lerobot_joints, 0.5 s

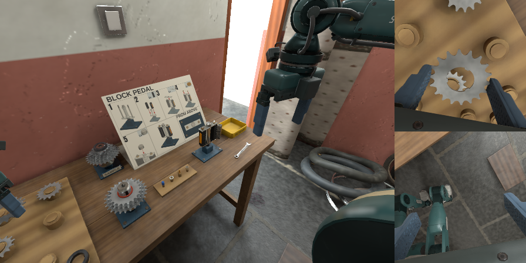R joints -6 116 27 117 -58 95 -144, 335 -344 304, 0 0 -100, 0 -100 0, 110. L joints 103 48 -111 86 -81 79 3, 522 296 119, 1 0 -100, -53 -85 -1, 73. Torso joints 362. Base. Camera 110 -37 509, 75 -34 -56, -41 -91 0
{"right_j1.pos": -6.0, "right_j2.pos": 115.8, "right_j3.pos": 26.7, "right_j4.pos": 116.8, "right_j5.pos": -58.2, "right_j6.pos": 94.6, "right_j7.pos": -144.3, "right_grip.pos": 100, "left_j1.pos": 102.7, "left_j2.pos": 48.4, "left_j3.pos": -111.0, "left_j4.pos": 85.8, "left_j5.pos": -81.1, "left_j6.pos": 79.0, "left_j7.pos": 3.3, "left_grip.pos": 67, "t1.pos": 362.2, "forward.pos": 0.0, "left.pos": 0.0, "turn_left.pos": 0.0}

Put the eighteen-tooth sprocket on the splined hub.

{"right_j1.pos": -6.0, "right_j2.pos": 115.7, "right_j3.pos": 26.6, "right_j4.pos": 116.9, "right_j5.pos": -58.3, "right_j6.pos": 94.6, "right_j7.pos": -144.3, "right_grip.pos": 100, "left_j1.pos": 104.2, "left_j2.pos": 35.8, "left_j3.pos": -109.0, "left_j4.pos": 91.6, "left_j5.pos": -78.9, "left_j6.pos": 79.0, "left_j7.pos": 23.4, "left_grip.pos": 58, "t1.pos": 362.8, "forward.pos": -0.1, "left.pos": 0.1, "turn_left.pos": 0.0}
